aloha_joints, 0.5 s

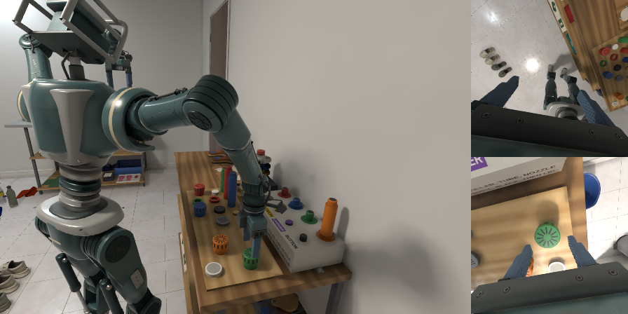R joints 48 118 -100 115 88 -39 43, 143 -547 89, 1 0 -100, -73 -68 0, 67. L joints -24 134 58 105 135 -99 50, 353 221 504, 0 0 -100, 0 -100 0, 110. Torso joints 493. Base. Camera -439 -755 583, 86 40 -32, 44 -90 5
[-0.425, 2.347, 1.011, 1.837, 2.363, -1.723, 0.878, 1.00, 0.844, 2.054, -1.743, 2.003, 1.540, -0.679, 0.757, 0.61, 0.493, 0.000, 0.000, 0.000]

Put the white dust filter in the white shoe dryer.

[-0.426, 2.347, 1.011, 1.837, 2.362, -1.722, 0.877, 1.00, 0.875, 2.086, -2.064, 2.235, 0.970, -0.515, 1.231, 0.61, 0.493, 0.000, 0.000, 0.000]
